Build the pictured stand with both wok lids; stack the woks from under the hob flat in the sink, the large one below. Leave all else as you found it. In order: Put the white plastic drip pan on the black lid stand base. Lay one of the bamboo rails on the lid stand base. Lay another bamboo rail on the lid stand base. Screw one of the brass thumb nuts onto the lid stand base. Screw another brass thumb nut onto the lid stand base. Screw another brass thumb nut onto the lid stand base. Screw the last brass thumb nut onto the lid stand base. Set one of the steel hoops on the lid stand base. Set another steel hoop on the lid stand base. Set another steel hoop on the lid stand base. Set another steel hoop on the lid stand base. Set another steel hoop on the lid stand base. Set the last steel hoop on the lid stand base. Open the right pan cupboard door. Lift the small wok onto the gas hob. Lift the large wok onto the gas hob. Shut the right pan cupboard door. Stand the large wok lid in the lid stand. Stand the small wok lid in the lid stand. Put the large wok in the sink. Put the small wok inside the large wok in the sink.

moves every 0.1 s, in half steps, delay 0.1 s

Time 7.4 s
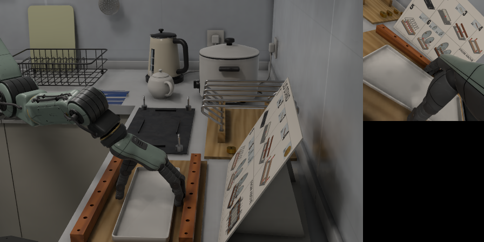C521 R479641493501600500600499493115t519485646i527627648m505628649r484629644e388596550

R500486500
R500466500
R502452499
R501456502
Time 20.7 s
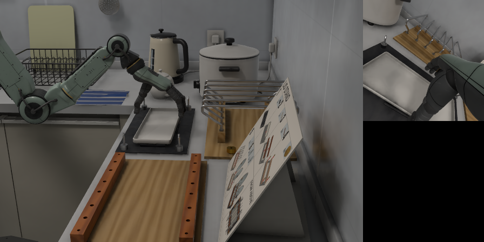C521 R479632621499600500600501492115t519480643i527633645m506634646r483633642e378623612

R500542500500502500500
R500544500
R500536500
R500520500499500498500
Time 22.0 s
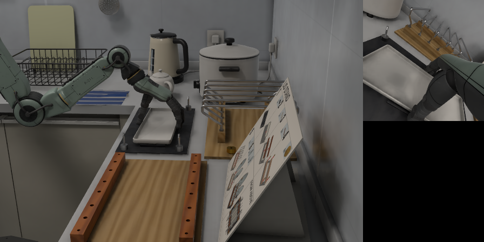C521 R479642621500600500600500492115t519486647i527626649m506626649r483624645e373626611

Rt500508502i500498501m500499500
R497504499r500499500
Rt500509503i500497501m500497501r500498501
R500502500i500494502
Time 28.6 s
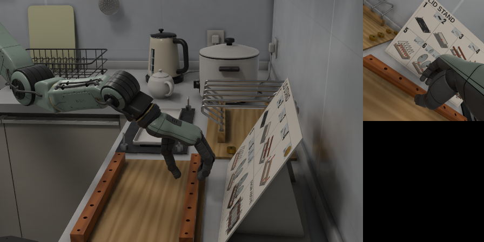C521 R503631502514599500599487493040t520527649i527585650m505586650r484586645e398589554

R506500483497500497500
R503498501
hold
hold
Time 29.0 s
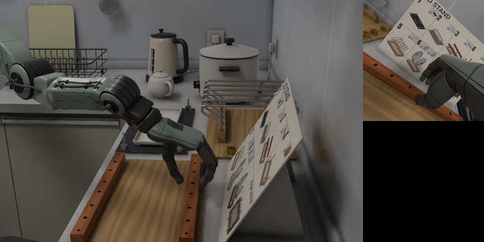C521 R504631498515599499599485493040t520527649i527585650m505586650r484586645e399583550

hold
R500518500
R500534500
R501542502
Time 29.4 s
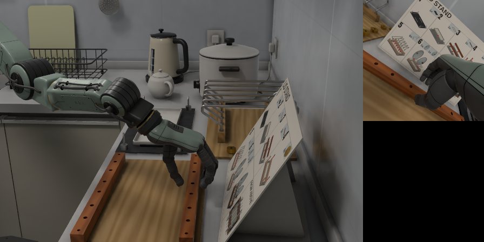C521 R504634498515599499599485493040t520527649i527585650m505586650r484586645e399584550

R500538500
R500524500
R500508500500500500500
hold
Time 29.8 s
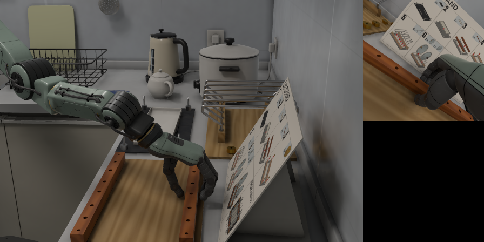C521 R504640498515599499599485493040t520527649i527585650m505586650r484586645e399584550

hold
Rt500501500i500498500m500499500r500499500
Rt500505500i500495500m500495500r500495500
Rt500508500i500491500m500492500r500492500
Rt500511500i500490500m500490500r500490500
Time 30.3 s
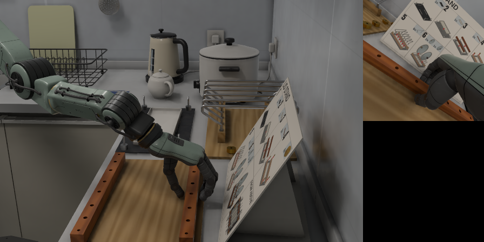C521 R504640498515599499599485493037t520528649i527583650m505585650r484584645e399583550

Rt500504500i500495500m500495500r500495500
Rt500499500i500498500m500499500r499500500
R500500500t501512496i500492497m500498498r500498499
Rt502525492i500486495m500494497r500496499
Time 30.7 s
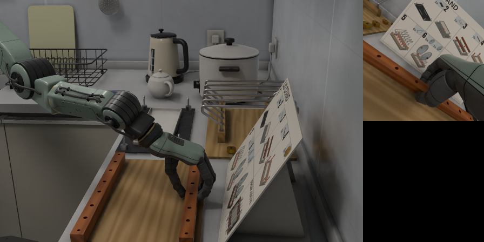C521 R505640498515599499599485493026t520533649i527577651m505578650r484578646e399583550

Rt503534487i499481493m500491496r501495499
Rt503534487
Ri499480493m501491497r500495499
hold
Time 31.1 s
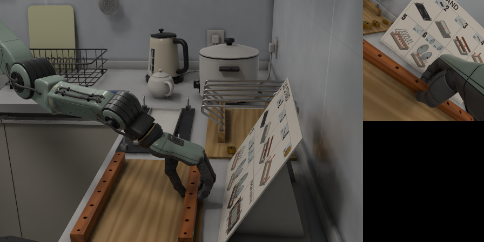C521 R504640498515599499599485493022t520535648i527576650m505577649r484577646e399583550

Rr500495498
Rt503532488i500481493m500492497
R500496500
R500478500t502530489i500482494
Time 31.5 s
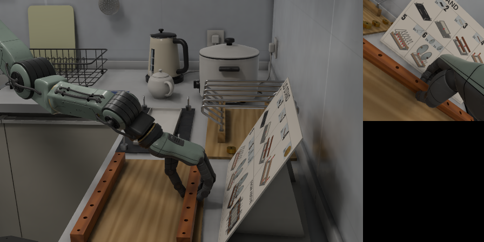C521 R505640498515599499599485493022t520535648i527576650m505576649r484576645e399583550

R499456503
R495442519t502529490i499483494m501494498r501497499
R490440536t502528490
R484456553t501528490
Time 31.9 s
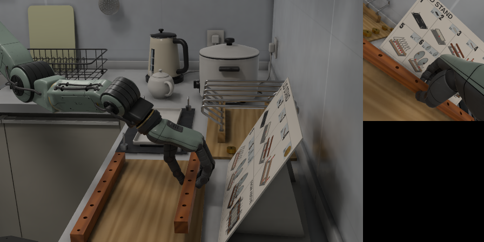C521 R504631501515599499599485493022t520535648i527576650m505576649r484576645e398586552

R479478568r500498499
R476494582
R475496591
R473496598
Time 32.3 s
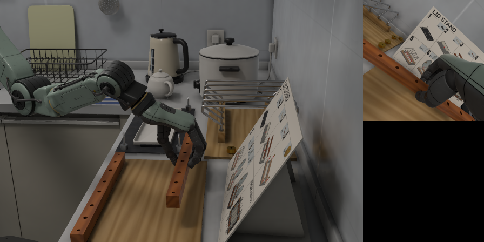C521 R499626516515599499599485492022t520535648i527576650m506576649r484576645e394598560

R472496601501498502500
R475496602
R477496603
R482496603503498501500
